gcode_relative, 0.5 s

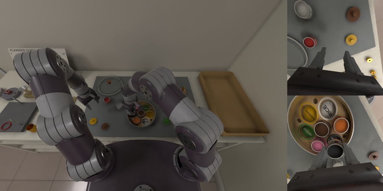R 376 81 102, 0 1 -100, -86 51 0, 46. L 401 337 132, 0 0 -100, -81 59 0, 53. Base. Head 0 55. Camera 14 2 790, 57 0 -82, 0 -100 0

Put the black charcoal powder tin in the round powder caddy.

T1 G91 G1 X0.7 Y-1.4 Z-17.2 A-0.2 B-0.1 C0.1 S36.4
T2 G91 G1 X0.0 Y0.1 Z-0.1
